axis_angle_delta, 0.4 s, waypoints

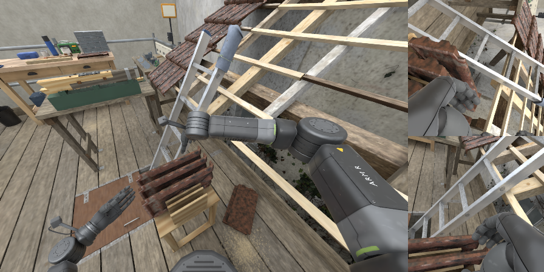R 502 92 974, -2 29 -96, 100 -1 -2, 50, tips 15 14 124, 21 79 126, 4 79 126, -12 80 122, -27 82 109. L 355 330 846, 54 -72 43, -74 -16 66, 46, tips 15 -16 125, 21 -78 125, 4 -78 125, -12 -79 122, -27 -80 109. Base. Head 0 40. Camera 89 5 1399, 74 0 -67, 0 -100 0

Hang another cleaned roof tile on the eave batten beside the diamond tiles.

right position: -2.6 2.1 -5.4; rotation: -0.15 -0.45 0.88 22.2; gripper: 5.0; thumb: 0.0 0.1 0.0; index: 0.0 0.0 0.0; middle: 0.0 -0.1 0.0; ring: 0.0 0.0 0.0; little: -0.1 0.0 0.0
left position: -4.4 3.5 -5.3; rotation: 0.77 -0.40 0.50 21.2; gripper: 4.6; thumb: 0.0 0.0 0.0; index: 0.0 0.1 0.0; middle: 0.0 0.0 0.0; ring: 0.0 0.0 0.0; little: 0.0 -0.1 0.0
